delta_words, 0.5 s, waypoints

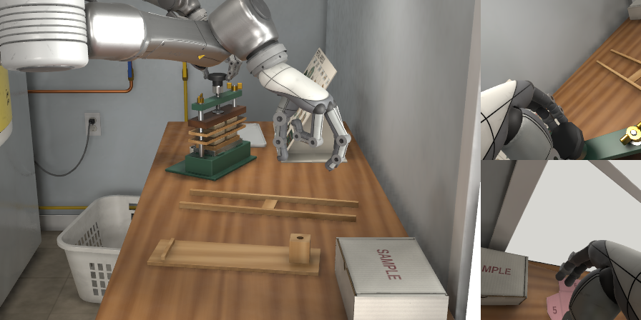R 105 337 1071, 0 100 0, 87 0 -50, 66, tips 12 10 134, 26 92 136, 7 92 135, -11 44 71. L -61 375 1924, 0 100 0, -97 0 26, 47, tips 13 -19 134, 26 -82 135, 7 -81 135, -11 -47 60. Base. Camera 639, 0 31 95, 100 0 0

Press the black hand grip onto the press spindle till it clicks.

R near 1 open 1t500499500m500500500r500500500 L down 8 close 17t504454484i497524495m499523493r500501500 B500500500
